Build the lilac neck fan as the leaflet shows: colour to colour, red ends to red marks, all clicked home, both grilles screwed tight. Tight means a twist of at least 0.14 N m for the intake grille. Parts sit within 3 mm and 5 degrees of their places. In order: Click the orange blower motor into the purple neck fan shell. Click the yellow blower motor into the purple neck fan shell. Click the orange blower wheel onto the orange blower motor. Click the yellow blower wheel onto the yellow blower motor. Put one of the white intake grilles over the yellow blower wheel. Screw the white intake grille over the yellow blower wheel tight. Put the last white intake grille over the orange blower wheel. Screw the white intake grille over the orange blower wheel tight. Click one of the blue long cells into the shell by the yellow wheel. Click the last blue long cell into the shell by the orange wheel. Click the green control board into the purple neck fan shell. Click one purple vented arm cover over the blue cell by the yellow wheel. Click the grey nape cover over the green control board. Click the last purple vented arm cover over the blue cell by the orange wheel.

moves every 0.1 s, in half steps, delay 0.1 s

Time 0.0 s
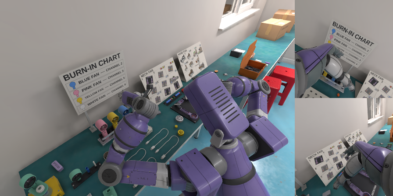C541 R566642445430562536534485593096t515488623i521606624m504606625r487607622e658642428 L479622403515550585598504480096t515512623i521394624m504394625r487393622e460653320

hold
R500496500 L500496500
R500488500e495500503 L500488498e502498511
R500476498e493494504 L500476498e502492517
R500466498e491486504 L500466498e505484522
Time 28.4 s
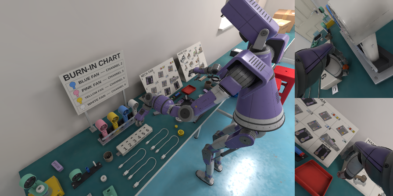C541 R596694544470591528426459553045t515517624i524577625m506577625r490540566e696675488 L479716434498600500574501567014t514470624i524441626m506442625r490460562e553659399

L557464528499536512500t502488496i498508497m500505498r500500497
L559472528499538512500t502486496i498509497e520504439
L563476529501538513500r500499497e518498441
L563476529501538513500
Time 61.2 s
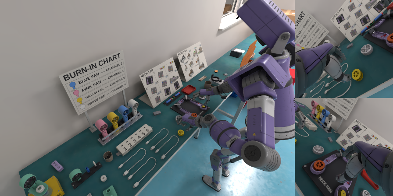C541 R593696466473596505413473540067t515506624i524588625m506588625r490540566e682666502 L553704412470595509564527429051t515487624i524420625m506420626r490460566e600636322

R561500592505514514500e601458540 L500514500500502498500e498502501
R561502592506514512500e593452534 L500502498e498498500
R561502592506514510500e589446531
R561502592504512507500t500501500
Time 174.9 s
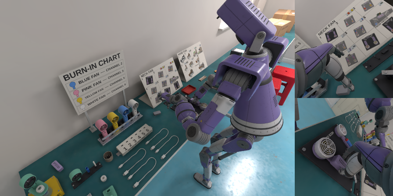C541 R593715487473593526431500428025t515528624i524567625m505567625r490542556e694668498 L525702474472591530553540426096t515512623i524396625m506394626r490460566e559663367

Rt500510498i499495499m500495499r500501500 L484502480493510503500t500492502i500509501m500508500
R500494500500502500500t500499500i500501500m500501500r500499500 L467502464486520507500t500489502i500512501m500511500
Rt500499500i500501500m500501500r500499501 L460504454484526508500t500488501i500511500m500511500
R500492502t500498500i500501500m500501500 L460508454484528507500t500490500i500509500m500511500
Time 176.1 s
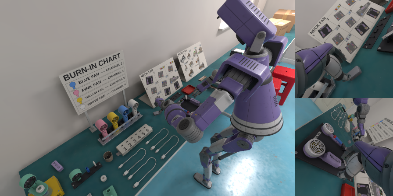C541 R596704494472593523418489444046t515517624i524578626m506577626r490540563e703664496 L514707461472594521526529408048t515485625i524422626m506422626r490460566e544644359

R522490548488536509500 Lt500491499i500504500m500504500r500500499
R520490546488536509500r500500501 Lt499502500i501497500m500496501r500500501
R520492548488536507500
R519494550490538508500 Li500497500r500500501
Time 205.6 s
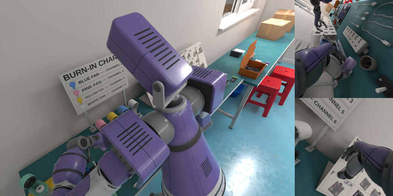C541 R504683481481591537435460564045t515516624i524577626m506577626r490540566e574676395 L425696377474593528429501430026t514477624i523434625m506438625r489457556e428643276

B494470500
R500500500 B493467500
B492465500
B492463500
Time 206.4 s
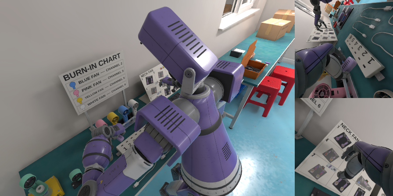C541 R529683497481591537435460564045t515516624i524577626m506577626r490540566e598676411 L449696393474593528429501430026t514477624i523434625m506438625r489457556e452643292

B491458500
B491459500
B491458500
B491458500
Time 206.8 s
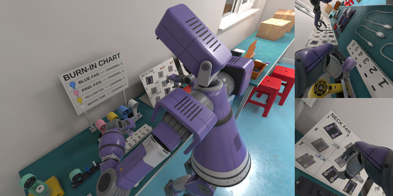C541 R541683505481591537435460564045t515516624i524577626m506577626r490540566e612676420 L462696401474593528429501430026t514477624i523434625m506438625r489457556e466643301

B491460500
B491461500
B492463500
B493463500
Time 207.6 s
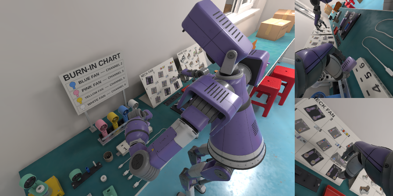C541 R569683523481591537434460564045t515516624i524577626m506577626r490540566e638676437 L490696419474593528429501430026t514477624i523434625m506438625r489457556e493643318

B495476500
B496479500
B496482500
B497485500
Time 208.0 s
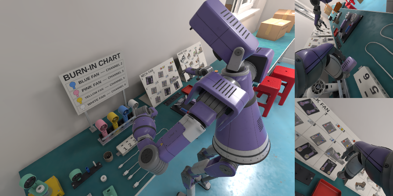C541 R577683529481591537435460564045t515516624i524577626m506577626r490540566e647676443 L498696425474593528429501430026t514477624i523434625m506438625r489457556e502643324

B498489500
B498493500
B499496500
hold
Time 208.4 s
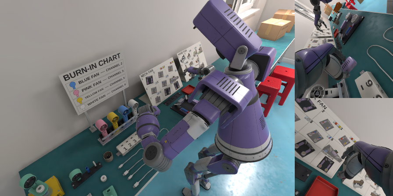C541 R581683531481591537435460564045t515516624i524577626m506577626r490540566e651676446 L502696427474593528429501430026t514477624i523434625m506438625r489457556e506643327

hold
L503500503t504472491
L527504515505502495500
L557508530511502490500
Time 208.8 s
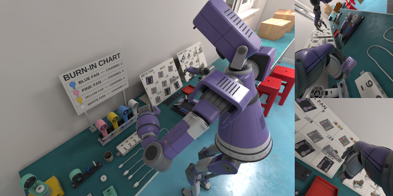C541 R581683531481591537435460564045t515516624i524577626m506577626r490540566e652676446 L502696427475593528429502430026t515477624i523434625m506438625r489457556e506643327

L580512543513504487500
L592512552513504487500
L599512558509504488500
L601512559505502489500
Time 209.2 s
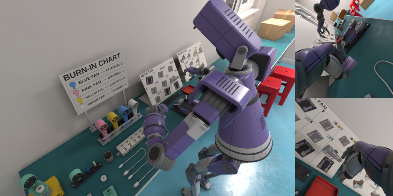C541 R581683531481591537435460564045t515516624i524577626m506577626r490540566e652676446 L519699437484592536428514433026t515477624i523434625m506438625r489457556e510651331

L601510559498502491500
L599512558494500492500
L601512559491500496500t504470490i498514496m500514494
L601512559488500497500t504467488i498516495m500516493
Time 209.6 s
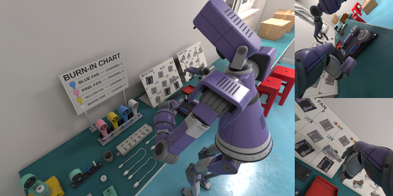C541 R581683531481591537435460564045t515516624i524577626m506577626r490540566e652676446 L538701447489593535428517433026t515477624i523434625m506438625r489457556e517663343

L603512561482500500500t504463485i498518494m499518491
L599516560477498501500t504462485i498519494m498519491
L583524550475498502500
L561528537477500503500
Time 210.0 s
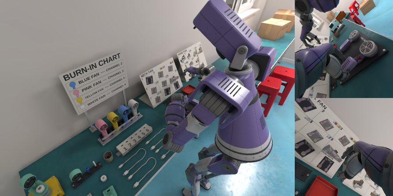C541 R581683531481591537435460564045t515516624i524577626m506577626r490540566e652676446 L559704459490597523428509431026t515476624i524434625m506438626r489457556e528672362

L534520520485500503500
hold
Lt505465487i497517494m501517492
Lt504473491i498513496m501514494
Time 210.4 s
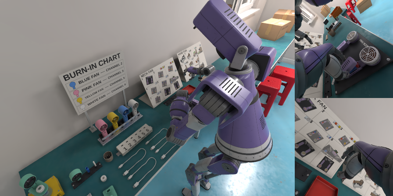C541 R581683531481591537435460564045t515516624i524577626m506577626r490540566e652676446 L567708463488598512429500430026t514477624i524434626m505438626r489457556e534673373

L500502498500502498500
L500514498500514498500
L500528498500526500500
L500532498502526500500
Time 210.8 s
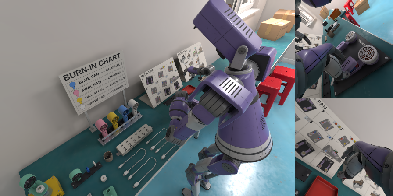C541 R581683531481591537435460564045t515516624i524577626m506577626r490540566e652676446 L567709463489599513426501432026t515477624i524434626m506438626r489457556e533673373

L502526499500516500500
L502516499500508500500
hold
Lt504470490i498514495
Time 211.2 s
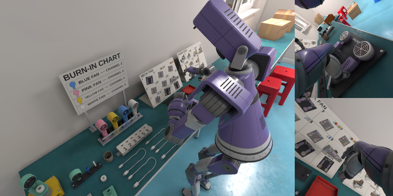C541 R581683531481591537435460564045t515516624i524577626m506577626r490540566e652676446 L568714463490598515418500443026t515477624i524434626m506438625r489457556e531672374

Lt504466488i498516495m499516493
L500504500t505461485i498518494m499518491
L500508500
L500516500
L500522500
L499522498
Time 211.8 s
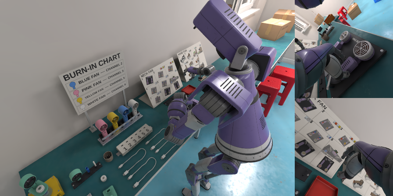C541 R581683531481591537435460564045t515516624i524577626m506577626r490540566e652676446 L568715463490598515418501443026t515477624i524434625m507438625r489457556e531672374

L499522498
Lt504462485i497518493
hold
hold
L499512498
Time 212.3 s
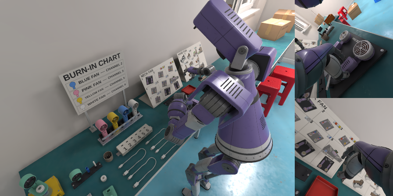C541 R581683531481591537434460564045t515516624i524577626m506577626r490540566e652676446 L568716463490598515418501443025t515477624i524435625m507438625r489457556e531672374

L497504497
L497496497e505502497
L499490498
L499490498
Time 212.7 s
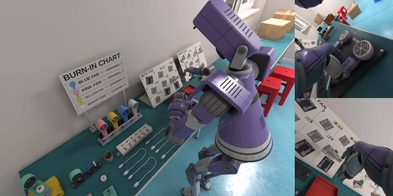C541 R581684531481591537435460564045t515516624i524577626m506577626r490540566e652676446 L568715463490598514418500443026t515477624i524434625m507438625r489457556e532672374

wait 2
Lt502481495i498510497m499510496
Lt500501500i500501500m500501500
L499492498500502500500i500499500m500499500
L499488498t500502500i500499500m500499500
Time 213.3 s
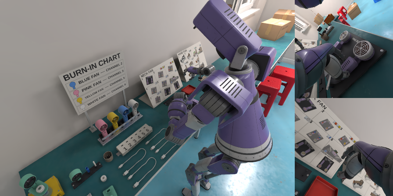C541 R581683531481591537435460564045t515516624i524577626m506577626r490540566e652676446 L568715463490598514418500443027t515477624i524433625m507436626r489457556e532672374

L497472495500500500500t500502500i500499500m500499499
L494456490504496499500t500503500i500499500m500499499
L483450476512488494500t500506500i500492500m500490499r500501504
L474456455519480490500t500509500i500487500m500485500r500501505
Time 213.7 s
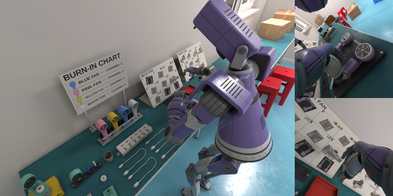C541 R581683531481591537435460564045t515516624i524577626m506577626r490540566e652676446 L567709462491598516418501443032t515480624i524431626m507435626r489457556e531672373

L465464438519472488500t500513500i499483500m500482500r501501505
L459466429516468485500t500513500i499485500m500484500r501501505
L454470425506466485500t500508500i499492500r501501505
L452474423497466485500r500501504
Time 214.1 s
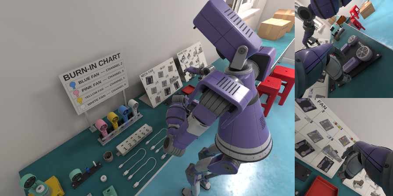C541 R581683531481591537435460564045t515516624i524577626m506577626r490540566e652676446 L561701452495596526430515430063t515492624i524413626m507416626r490459561e528672354

L453476427489468487500
L456478434482470488500r500500501
L460480441478472491500r500500501
L465482449473474494500
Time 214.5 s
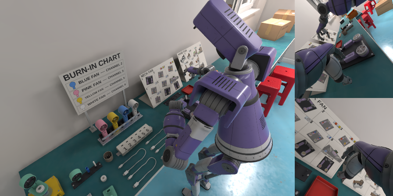C541 R581683531481591537435460564045t515516624i524577626m506577626r490540566e652676446 L551696437499598520449516415070t515496624i523411626m507410626r490460565e526667337

L473484459472478496500e491494494
L479488468476482496500
L488494481486490499500
hold
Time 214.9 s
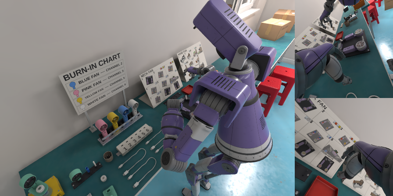C541 R581683531481591537435460564045t515516624i524577626m506577626r490540566e652676446 L545693428500600504463504407070t515496624i523411626m507410626r490460566e524664334

hold
hold
hold
hold
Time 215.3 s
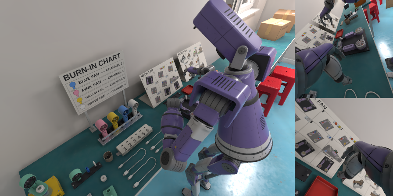C541 R581683531481591537435460564045t515516624i524577626m506577626r490540566e652676446 L544692426500600500465500406070t515496624i523411626m507410626r490460566e524664334

hold
hold
hold
hold
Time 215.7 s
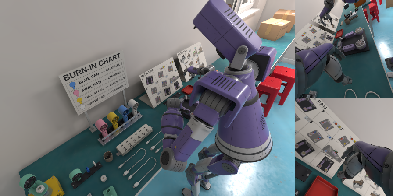C541 R581683531481591537435460564045t515516624i524577626m506577626r490540566e652676446 L544692426500600500465500406070t515496624i523411626m507410626r490460566e524664334

done
